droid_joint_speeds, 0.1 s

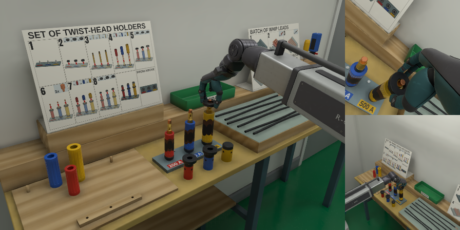R joints 17 99 99 6 -63 -10, 708 -171 188, 0 0 -100, 99 -14 0, 46, tips 15 14 122, 24 74 123, 6 75 123, -8 30 72, -17 31 63. Torso joints 594. Base. Camera 146 581 572, 64 -64 -43, -71 -71 1

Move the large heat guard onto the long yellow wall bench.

[0.10, 0.20, -0.029, 0.36, -0.26, -0.59, 0.67, 0.000, 0.000, 0.000, 0.000, 0.000, 0.000, 0.000, 0.000, 0.000, 0.001, -0.003, -0.012, 0.001, 0.004, -0.014, 0.000, 0.000, 0.000, 0.00]
